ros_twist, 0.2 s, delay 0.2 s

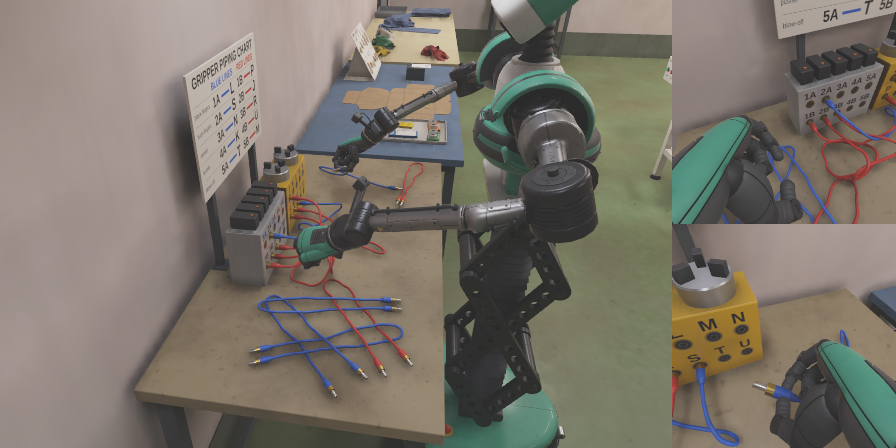R 484 -229 111, 24 45 -86, 76 -64 -13, 1, tips 17 35 106, 19 56 108, 6 45 63, -10 43 56, -22 42 51. L 433 322 180, -1 -50 -87, -100 3 -1, 13, tips 18 -27 106, 17 -67 108, 6 -43 74, -10 -40 66, -22 -39 59. Base. Camera 240 1204 818, 15 -84 -53, -98 -18 0

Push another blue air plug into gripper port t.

right_twist: {linear: {x: 0.020, y: 0.068, z: -0.025}, angular: {x: 0.09, y: 0.05, z: -0.98}}
right_gripper: {position: 0.000}
right_thumb: {thumb_x: 0.000, thumb_y: 0.000, thumb_z: 0.000}
right_index: {index_x: 0.000, index_y: 0.000, index_z: 0.000}
right_middle: {middle_x: 0.000, middle_y: 0.000, middle_z: 0.000}
right_ring: {ring_x: 0.000, ring_y: 0.000, ring_z: 0.000}
right_little: {little_x: 0.000, little_y: 0.000, little_z: 0.000}
left_twist: {linear: {x: 0.000, y: 0.000, z: 0.000}, angular: {x: 0.00, y: 0.00, z: 0.00}}
left_gripper: {position: 0.013}
left_thumb: {thumb_x: 0.000, thumb_y: 0.000, thumb_z: 0.000}
left_index: {index_x: 0.000, index_y: 0.000, index_z: 0.000}
left_middle: {middle_x: 0.000, middle_y: 0.000, middle_z: 0.000}
left_ring: {ring_x: 0.000, ring_y: 0.000, ring_z: 0.000}
left_little: {little_x: 0.000, little_y: 0.000, little_z: 0.000}
cmd_vel: {linear: {x: 0.000, y: 0.000}, angular: {z: 0.00}}
